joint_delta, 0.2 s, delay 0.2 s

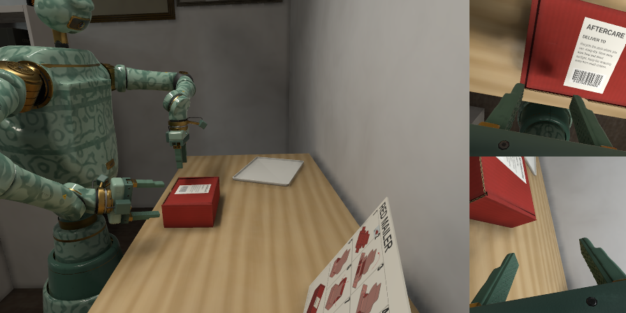R joints 62 73 -122 128 -59 -58 62, 371 -221 140, 84 50 -21, 24 0 97, 80. L joints 89 26 -100 114 108 -96 118, 379 71 154, 0 0 -100, -1 -100 0, 60. Torso joints 372. Base. Camera 633 -997 490, -6 96 -29, 100 5 -3

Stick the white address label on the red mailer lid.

R500502500501499501500500 L537703498607530485405550 B500500500
